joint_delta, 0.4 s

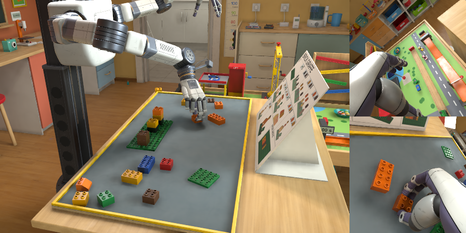R joints 94 36 -114 95 -122 85 -59, 602 -248 31, 0 0 -100, 57 -82 0, 26, tips 15 27 124, 24 67 125, 6 67 125, -10 40 61, -21 40 55. L joints 101 62 -68 107 78 -93 42, 538 301 337, 0 0 -100, -100 0 0, 96, tips 15 12 123, 21 -106 124, 4 -106 125, -13 -107 122, -28 -104 102. Torso joints 613. Camera 807 -1339 517, -24 88 -40, 97 25 -1

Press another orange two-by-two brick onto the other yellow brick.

R521516506520509509482485t503530488i498483495m500484494r500500497l500500498 L500500500501500500501500
